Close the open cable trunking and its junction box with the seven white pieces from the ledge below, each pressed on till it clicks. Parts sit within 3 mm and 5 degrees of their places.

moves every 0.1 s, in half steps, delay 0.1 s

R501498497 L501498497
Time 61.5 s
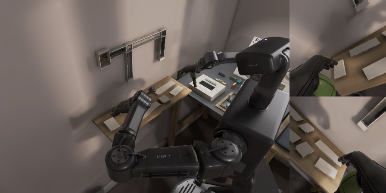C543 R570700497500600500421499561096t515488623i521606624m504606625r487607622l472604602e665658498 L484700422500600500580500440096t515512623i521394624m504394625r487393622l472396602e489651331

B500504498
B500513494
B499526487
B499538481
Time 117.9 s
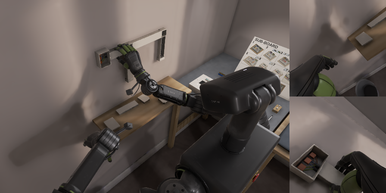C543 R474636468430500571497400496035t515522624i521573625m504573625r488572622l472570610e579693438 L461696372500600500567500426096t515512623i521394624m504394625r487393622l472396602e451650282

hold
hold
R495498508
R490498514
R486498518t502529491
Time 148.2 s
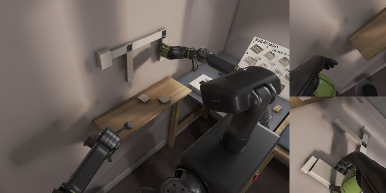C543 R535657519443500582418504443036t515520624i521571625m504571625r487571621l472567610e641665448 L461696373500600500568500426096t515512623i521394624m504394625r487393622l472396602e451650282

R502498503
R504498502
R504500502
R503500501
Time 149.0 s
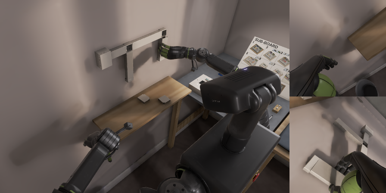C543 R535658520442500581419504442036t515521624i520571626m504571625r487570621l472567610e639667449 L461696373500600500568500426096t515512623i521394624m504394625r487393622l472396602e451650282

R497498507495486496500
R495496508495486496500t501525493i500484496r501496499
R494496506498488497500
R497496502499494498500t501524494
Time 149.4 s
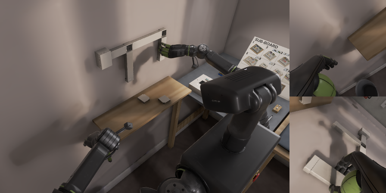C543 R534658522434505575425504434036t515521624i520571626m504571625r487571621l472567610e635667450 L461696373500600500568500426096t515512623i521394624m504394625r487393622l472396602e451650282

hold
hold
R494498506
R489498512
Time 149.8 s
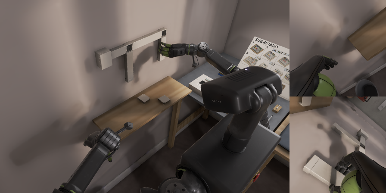C543 R534658522432506573427504432036t515520624i520571626m504571625r488571621l472567610e633667451 L461696373500600500567500426096t515512623i521394624m504394625r487393622l472396602e450650282

R485498517
R481498519t501527493i500483496
R479498523t502529491r500497500
R478498525t502531491i500482495m500493499
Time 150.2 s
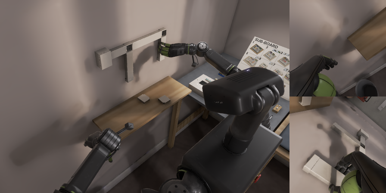C543 R533658522432506573427504432035t515521624i521571626m504571624r488570621l472567610e631667451 L462696372499600501567501426096t515512623i521394624m504394625r487393622l472396602e450650282

R478500525t502532490i500481495
R479500523t502534489i499479494m500492498r500495499
R486500516
R494500506
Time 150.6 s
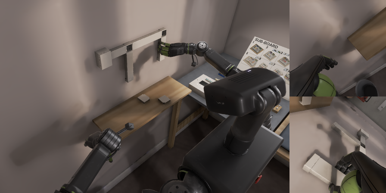C543 R533657523432506573427504431035t516521624i521571625m504571624r488571622l472567609e630667452 L462696372499600501567501426096t515512623i521394624m504394625r487393622l472396602e450650282

R499500498t502533489i499480494
R503500493t502532490i500481495r500496499e520494494
R504498491t502530490i500482495m501493498
R502498492t503529491
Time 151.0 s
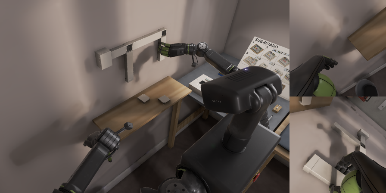C543 R533658522432506573427504432035t515521624i520571625m504571625r487571622l472567609e633667451 L461696373500600500568500426096t515512623i521394624m504394625r487393622l472396602e450650282

Rt502527492i499484496m500494499
Rt502526493
Ri500485496
R505498492t502525493m501494498r501497499
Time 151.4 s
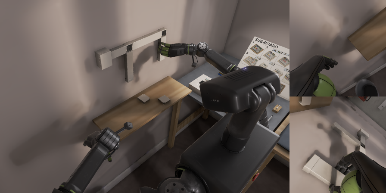C543 R533658522432506573427504432036t515521624i520571625m504571625r487571622l472567609e634666451 L461696373500600500568500426096t515512623i521394624m504394625r487393622l472396602e451650282

R505498492t502518496i500489498m501496499
Rt500506499i499496499m500499499r500499500
Rt500499500i499501500m499501500r499501500l500501500
Rt500497500i500503500m499503500r499503500l500504500
Rt500496500i500505500m500505500r500505500l500506500
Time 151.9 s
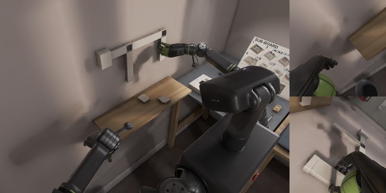C543 R534658522432506573427504432038t515519624i520572626m504572625r487571622l472567609e634666451 L461696373500600500568500426096t515512623i521394624m504394625r487393622l472396602e451650282

Rt500496500i500506500m500506500r500506500l500512500
Rt500498500i500503500m501503500
Ri501501500
Rt500501500
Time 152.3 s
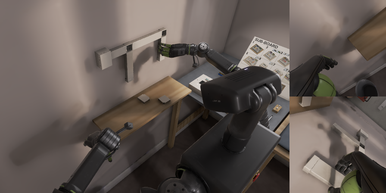C543 R534658521432506573427504432048t515515624i520578626m503578625r487578622l472579610e635666450 L461696373500600500567500426096t515512623i521394624m504394625r487393622l472396602e451650282

R503498493r501500500
R507496489
R515496483
R520496478e524504490
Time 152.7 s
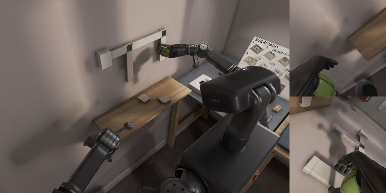C543 R535658521432506573427504432047t515516624i521578626m504578625r488578622l472580610e636666450 L461696373500600500567500426096t515512623i521394624m504394625r487393622l472396602e451650282

R523498476e526506489
R520498476
R514496482
R509496487
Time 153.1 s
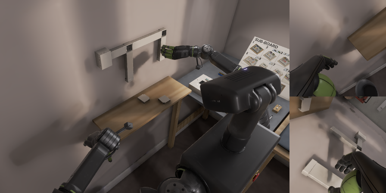C543 R539658516432506573427504432047t515516624i521578626m504578625r488578622l472580610e641667448 L461696373500600500568500426096t515512623i521394624m504394625r487393622l472396602e451650282

R505498492
hold
hold
hold
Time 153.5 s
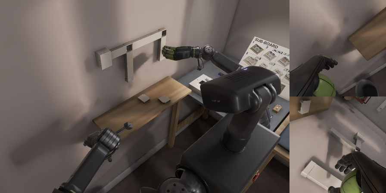C543 R540658515432506573427504432047t515516624i521578626m504578625r488578622l472580610e643666447 L461696373500600500568500426096t515512623i521394624m504394625r487393622l472396602e451650282

Rt500499500i500501500m500499500
Rt500494501i499508501m500490497r500494498l501498500
Rt500484501i497518501m501474480r500477488l503483497
Rt500477499i495523498m502469461r501466468l506464482
Rt500479498i495518497m502479456r502472454l506462461
Rm501493473r502486463l503479455
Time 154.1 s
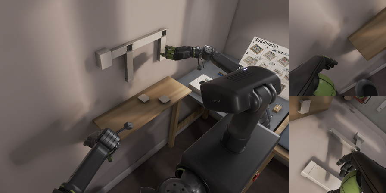C543 R540658515432506573427504432058t515501625i518596626m505551604r488553607l475559605e643666447 L461696373500600500567500426096t515512623i521394624m504394625r487393622l472396602e451650282

Rm500499489r501497481l501495473
Rm500500496l499502491
Rr500500498l500501497
R504498495500502500500t500516501i500489501r500500496
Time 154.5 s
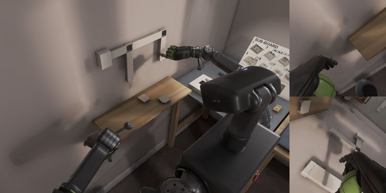C543 R540658515432506573427504432071t515488623i515605624m506544576r490540570l479538563e643666447 L461696373500600500567500426096t515512623i521394624m504394625r487393622l472396602e451650282

R507498489497504502500l501500498
R510500482494508506500t500514501i500485501
R513504475489514509500t500504500i500493501
R513506471487520513500t501520500i501478500m500500498r500501498l500500498e535496481
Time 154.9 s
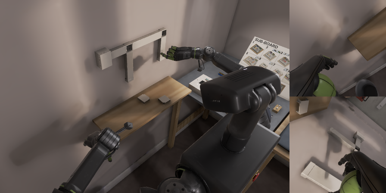C543 R541658513435506575425501434050t515504624i515593625m506544574r490540566l479539560e646666445 L461696373500600500567500426096t515512623i521394624m504394625r487393622l472396602e451650282

R510506470483524515500t500506500i500496500m500499500r500501500l500500499
R505508471482526516500t501520497i501483498m500500498r500500498l500500498
R504508472485524517500t499492500i499508500m500500501r500500501l500500501
R502508473485524517500t500491500
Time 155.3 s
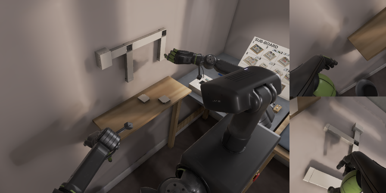C543 R544660508447509585415486449029t515517624i516578626m506543573r490540565l479539559e653662442 L461696373500600500568500426096t515512623i521394624m504394625r487393622l472396602e451650282

R503512475482526516500
R506516475480528517500
R503522475482528516500t500498500
R501518476482528516500
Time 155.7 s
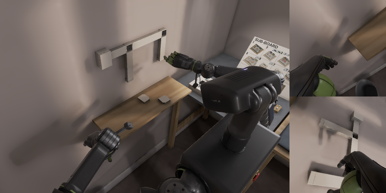C543 R544663503462514591411469468041t515508624i515586626m506544574r490540566l479539560e655656441 L461696373500600500568500426096t515512623i521394624m504394625r487393622l472396602e451650282

R500518477482528516500
R499518475482528516500
R498518478482526516500e471530514
R498516478482526516500e469530515
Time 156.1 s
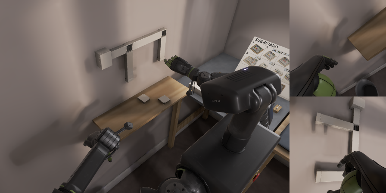C543 R545668498479524595411455492043t515507625i515586626m506544574r490540566l479539560e652658443 L461696373500600500568500426096t515512623i521394624m504394625r487393622l472396602e450650282

R499518479483528518500
R497516480483528518500
R496518482482528516500
R496516482482528516500
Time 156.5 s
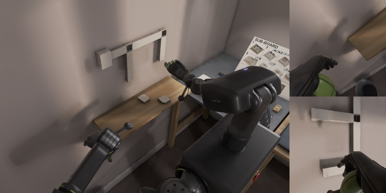C543 R545673494494535594419444516043t515507625i515586626m506544574r490540566l479539560e644665447 L461696373500600500567500426096t515512623i521394624m504394625r487393622l472396602e450650282

R496516482483528518500e448556507
R498518482483528518500e446562501
R499522484482528516500e446552501
R498518485482528516500e444540502
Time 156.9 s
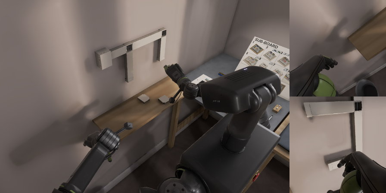C543 R544678490507547588432438539043t515507625i515586626m506544574r490540566l479539560e633675449 L461696373500600500568500426096t515512623i521394624m504394625r487393622l472396602e451650282

R496520486482528516500e442540498
R496520486483528518500e444544493
R498520485483526518500e444550486
R499520487482526516500e445552480
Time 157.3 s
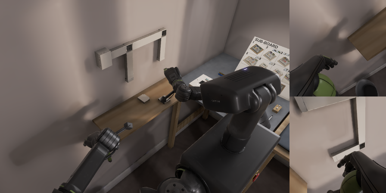C543 R543683487517560578451437560043t515507625i515586626m506544574r490540566l479539560e621684448 L461696373500600500568500426096t515512623i521394624m504394625r487393622l472396602e450650282

R497520488482528516500e442552475
R497522488483528518500e443548472
R498522489483528518500e446544470
R499522491482528516500e447542467
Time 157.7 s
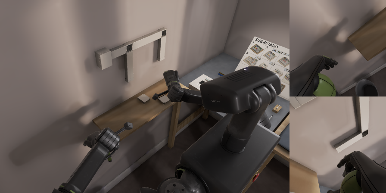C543 R542689484523573565473441576043t515507625i515586626m506544574r490540566l479539560e610695443 L461696373500600500568500426096t515512623i521394624m504394625r487393622l472396602e451650282

R499522491482526516500e447538465
R499522491483526518500e447538460
R500522493483526518500e442542449
R499522494483528518500e436542439
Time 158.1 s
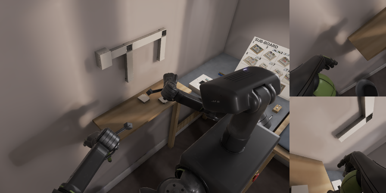C543 R542695481524584549497450587043t515507625i515586626m506544574r490540566l479539560e598704436 L461696372500600500568500426096t515512623i521394624m504394625r487393622l472396602e451650282

R500524493482528516500e436534439
R501524494482526516500e441524443
R502524496483526518500e444516448
R502526496483528518500e447508453
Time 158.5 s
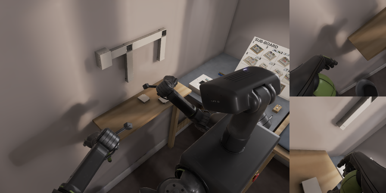C543 R541701479520592532521464591043t515507625i515586626m506544574r490540566l479539560e585711423 L461696372500600500568500426096t515512623i521394624m504394625r487393622l472396602e451650282

R502526496482528516500e450502461
R503524498482526516500e453496466
R503526501483526518500e458494470
R503528501483526518500e462492474
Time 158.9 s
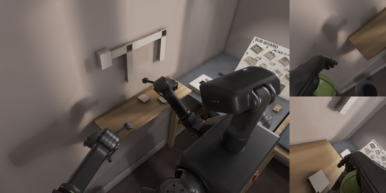C543 R541707478513598516543481588043t515507625i515586626m506544574r490540566l479539560e574712414 L461696372500600500568500426096t515512623i521394624m504394625r487393622l472396602e451650282

R503530498483524515500e470492479
R503526498487520513500e479494485
R504520500491514508500
R503514501496508505500
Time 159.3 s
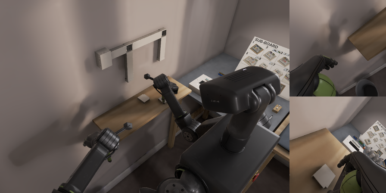C543 R540714477502600502559497581043t515507625i515586626m506544574r490540566l479539560e567711410 L461696372500600500568500426096t515512623i521394624m504394625r487393622l472396602e451650282

R503506501
hold
R503498501500500500500
hold
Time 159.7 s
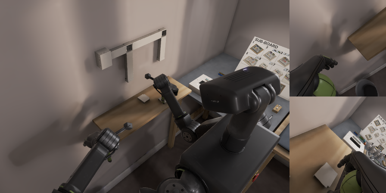C543 R540716477500600501562499578043t515507625i515586626m506544574r490540566l479539560e567711409 L461696372500600500567500426096t515512623i521394624m504394625r487393622l472396602e451650282

hold
R503504501498500501500
R504512502e510504505
R504518502e517508508
R504522502500498500500e518508506
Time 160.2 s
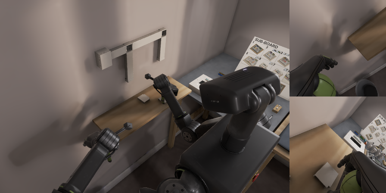C543 R540717477500600500562500578043t515507625i515586626m506544574r490540566l479539560e568711409 L461696372500600500568500426096t515512623i521394624m504394625r487393622l472396602e451650282

R502520499e515508502
R502516499e514506503
R503510501e511504507
R503504501e510502508
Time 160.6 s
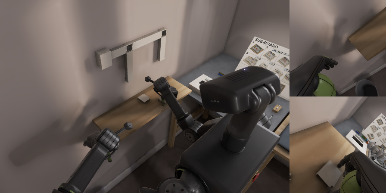C543 R541722477500600500561500579043t515507625i515586626m506544574r490540566l479539560e571713410 L461696372500600500567500426096t515512623i521394624m504394625r487393622l472396602e451650282

hold
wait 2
Ri501500499
hold
R506502501
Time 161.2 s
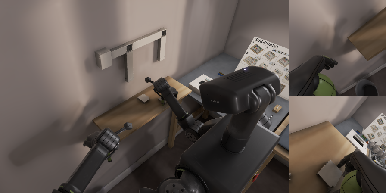C543 R541722478500600500561500579043t515507625i515586626m506544574r490540566l479539560e572713411 L461696372500600500568500426096t515512623i521394624m504394625r487393622l472396602e451650282

hold
hold
R502500499i499501501
Rt499505500i499493501
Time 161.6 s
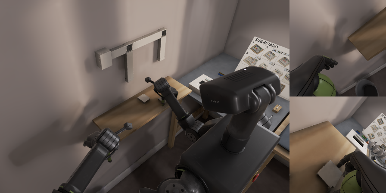C543 R541723478500600500561500579043t515507625i516585625m506544574r490540566l479539560e573713411 L461696372500600500568500426096t515512623i521394624m504394625r487393622l472396602e451650282

Rt499511500i499487500
Rt500511500i500489500
Rt500510500i500494500
Rt501505499i501493499m500500499r500500499l500500499
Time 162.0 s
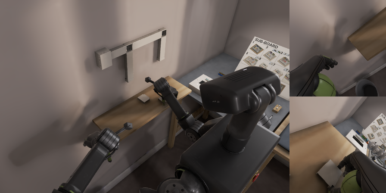C543 R541722478500600500561500579029t515516625i515577626m506544574r490540566l479539560e573713411 L461696372500600500567500426096t515512623i521394624m504394625r487393622l472396602e451650282

Rt501511498i502485497m500500497r500500497l501500497
Rt502517496i503479495
R502498499i502481496m500500497r500500497l501501497
R502490499t501520496i502480496m500500497r500500497l501500497
R502476499m500500497r500500497l500500498e481490496
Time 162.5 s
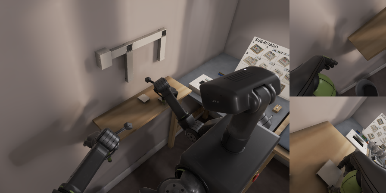C543 R541722478500600500561500579027t515517624i515575625m506544571r490540563l479539557e573713411 L461696372500600500567500426096t515512623i521394624m504394625r487393622l472396602e451650282

R503462501m500500497r500500497l500500498e468484490
R503462501e467484492
R503470501t502520496m500500497r500501497l500501498e476486496
R502482499e487492499
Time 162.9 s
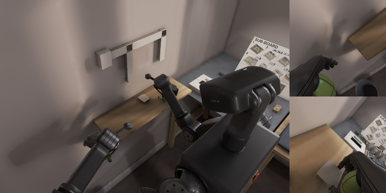C543 R541716478500600500561500579027t514517624i515575625m506544567r490540560l479540554e567711410 L461696372500600500568500426096t515512623i521394624m504394625r487393622l472396602e451650282

R503492501m500500497l500501498e494496499
Rm500501498r499501498
hold
R502496499
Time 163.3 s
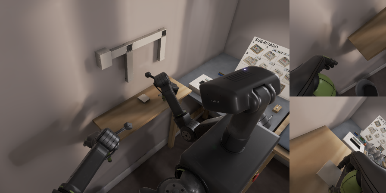C543 R541714478500600500561500579027t514517624i515575625m506544564r490541557l478541551e566710409 L461696372500600500568500426096t515512623i521394624m504394625r487393622l472396602e451650282

R503488498502500503500m500501499r500502499l500501499
R504476500507500507500
R507460503512500511500
R508446505518500517500e509500511
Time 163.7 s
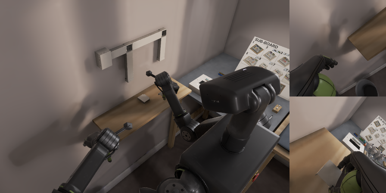C543 R541711478497600503561500579028t514517624i515575625m506546563r490543556l478542550e566710409 L461696372500600500567500426096t515512623i521394624m504394625r487393622l472396602e451650282

R509438506523500521500e520502521
R510436508525500522500e528504525
R510436513526500524500e526504526
R510438515528498525500e518502517
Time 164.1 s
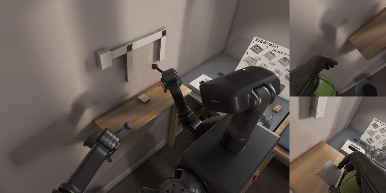C543 R541698480482596521562495579028t514517624i515575625m506546563r490543556l478542550e569710413 L461696372500600500568500426096t515512623i521394624m504394625r487393622l472396602e451650282

R509440518528498525500
R510440520528500525500
R511440521526500524500
R511442521526500524500
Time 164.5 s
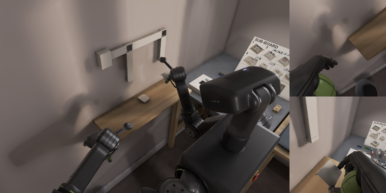C543 R542684485465585539562490577028t514517624i515575625m506546563r490543556l478542550e572710415 L461696372500600500567500426096t515512623i521394624m504394625r487393622l472396602e451650282

R510444524528500525500e516502511
R509444525528500525500e522502517
R508444528528498525500
R506446529528498525500t503520496
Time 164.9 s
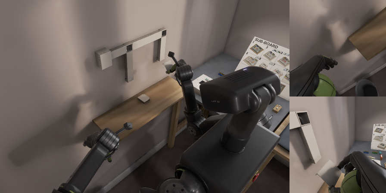C543 R543672491451568555564485575028t514517624i515575625m506546563r490543556l478542550e575711418 L461696372500600500568500426096t515512623i521394624m504394625r487393622l472396602e451650282

R506448532528500525500e519502512
R506448532528500525500e538500526
R504450533526500524500e553498535
R502452537526498524500e545496531
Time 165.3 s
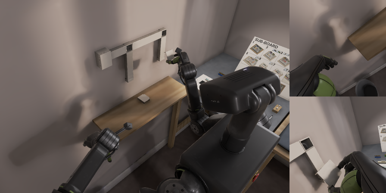C543 R543659498440545566567482572028t516517624i515575625m506546563r490543556l478542550e580711421 L461696372500600500568500426096t515512623i521394624m504394625r487393622l472396602e451650282

R498454539528498525500e524498516
R497456540528500525500
R492458540528500525500
R489462542526500524500
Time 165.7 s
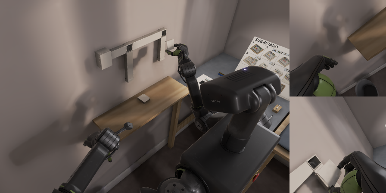C543 R542649507434520573570480569028t516517624i515575625m506546563r490543556l478542550e586710426 L461696372500600500568500426096t515512623i521394624m504394625r487393622l472396602e451650282

R488472541522500520500e505492511
R485480536518500517500e512488519
R488486526512500511500
R491492515508500505500
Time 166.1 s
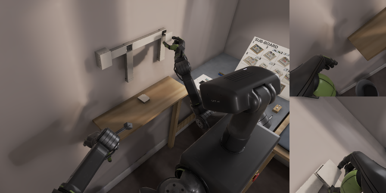C543 R539643516433500574572479566028t516517624i515575625m506546563r490543556l478542550e587708428 L461696373500600500567500426096t515512623i521394624m504394625r487393622l472396602e451650282

hold
R500498500
hold
hold
R504496502496496498500
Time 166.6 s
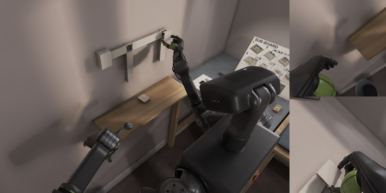C543 R538642518433497574573478565028t516517624i515575625m506546563r490543556l478542550e587707429 L461696372500600500567500426096t515512623i521394624m504394625r487393622l472396602e451650282

R502492503496492493500
R502490503495490492500
R500492504494490490500
R499494506495492492500
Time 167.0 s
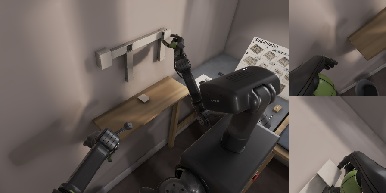C543 R538642518429502571569478569028t516517624i515575625m506546563r490543556l478542550e589706432 L461696373500600500568500426096t515512623i521394624m504394625r487393622l472396602e451650282

R499494506496494493500
R497496507496496498500
R496498505
R497500502
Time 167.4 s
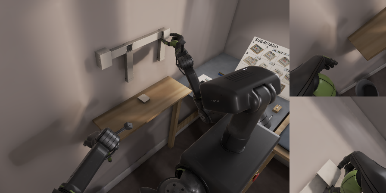C543 R537641520426508567564477573028t516517624i515575625m506546563r490543556l478542550e591703435 L461696373500600500568500426096t515512623i521394624m504394625r487393622l472396602e451650282

R499500498
R499500498
R499502498503502501500
R496502500505506504500
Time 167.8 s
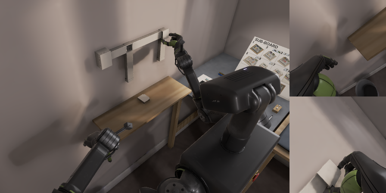C543 R536641520426508567564477573028t516517624i515575625m506546563r490543556l478542550e590703435 L461696373500600500568500426096t515512623i521394624m504394625r487393622l472396602e451650282

R493502504507510507500
R490500506508512509500
R491500508507510507500
R494498506
